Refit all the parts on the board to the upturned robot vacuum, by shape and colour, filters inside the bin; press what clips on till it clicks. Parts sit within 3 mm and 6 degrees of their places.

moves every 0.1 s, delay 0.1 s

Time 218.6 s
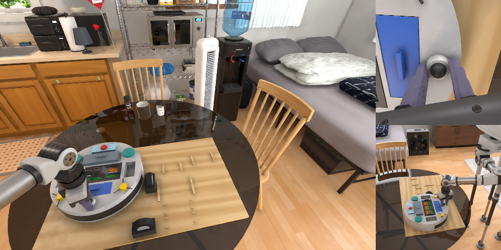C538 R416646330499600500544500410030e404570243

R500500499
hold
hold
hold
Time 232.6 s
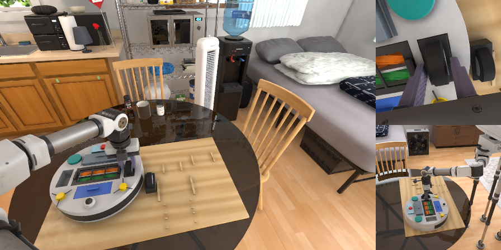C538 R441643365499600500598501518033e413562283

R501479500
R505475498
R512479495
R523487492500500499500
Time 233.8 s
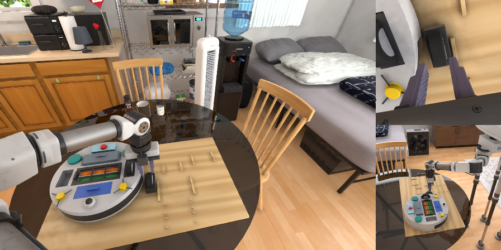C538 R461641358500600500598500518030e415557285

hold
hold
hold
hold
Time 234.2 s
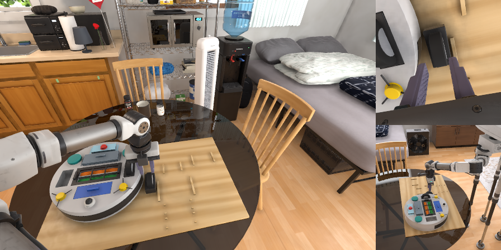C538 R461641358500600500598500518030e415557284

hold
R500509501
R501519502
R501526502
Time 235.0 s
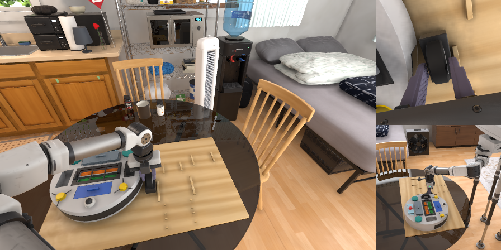C538 R461654358500600500598500518030e415564288

R500502500
hold
R500500500500500500470
hold
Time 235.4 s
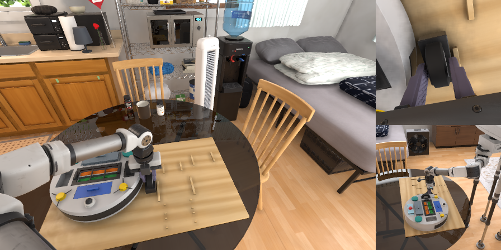C538 R461654358500600500598500518030e414564288

hold
hold
hold
hold
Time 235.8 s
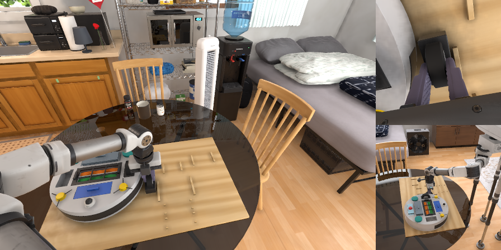C538 R461654358500600500598500518021e414564288

hold
hold
hold
hold
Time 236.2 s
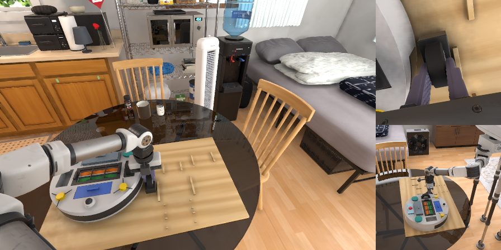C538 R461654358500600500598500518021e414564288

hold
R500491500
R500480500
R499467500e500486492
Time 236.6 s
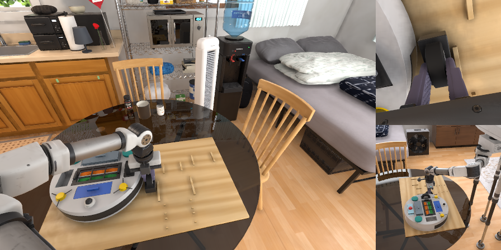C538 R461651358500600500598500518021e415562287

R497457500
R492451500
R485450499e497487483
R475456498e492499480
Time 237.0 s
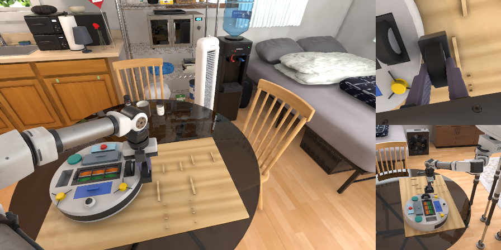C538 R456629358500600500598500518021e414555281

R464464498e492500479
R455474498
R449483498
R446492497
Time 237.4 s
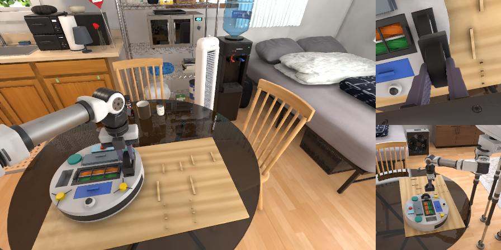C538 R440620357500600500598500518021e411555273

R444499497
R444505497
R445509497
R446511497500500501500
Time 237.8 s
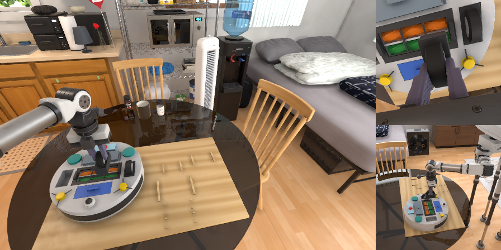C538 R418621356501600500598499518021e408558267

R446513497
R447515498
R448516497
R452516497501500501500
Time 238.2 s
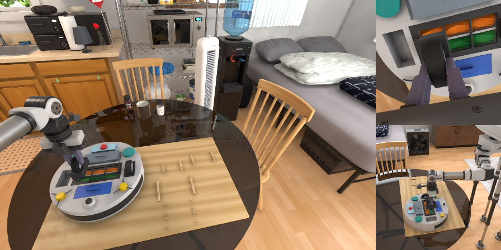C538 R393628355500600499598500518021e407564266

R458515498
R470514499
R481511500
R491506500
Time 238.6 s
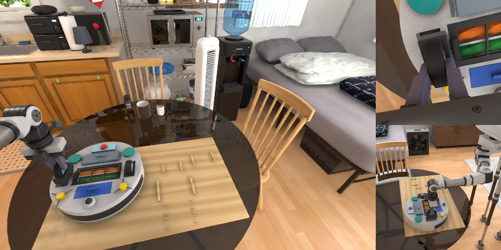C538 R382634354500600500598500518021e406569267

hold
R500499500
hold
hold
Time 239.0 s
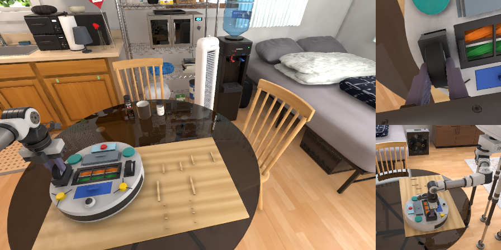C538 R381634354499600500598500518021e406569268

hold
hold
R500502500
R500505500
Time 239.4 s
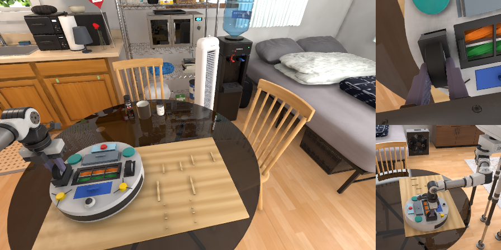C538 R381634354499600500598500518021e406569268

R500507500
R500508500
R500510500
R500511500
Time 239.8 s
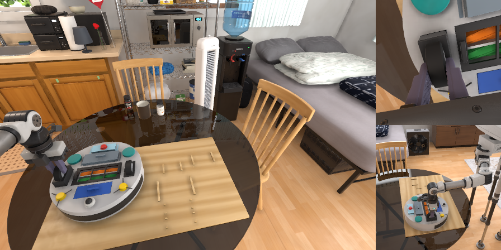C538 R381638354500600500598500518021e406571268

R500512500
R500512500
R500514500
R500514500
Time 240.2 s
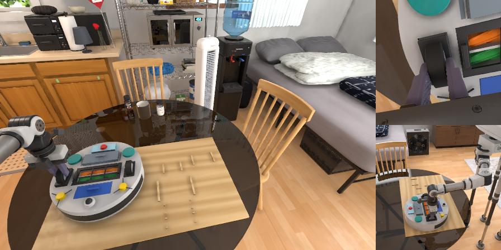C538 R381641354499600500598500518021e406573268

R500518500
R500520500
R500519500
R500522499
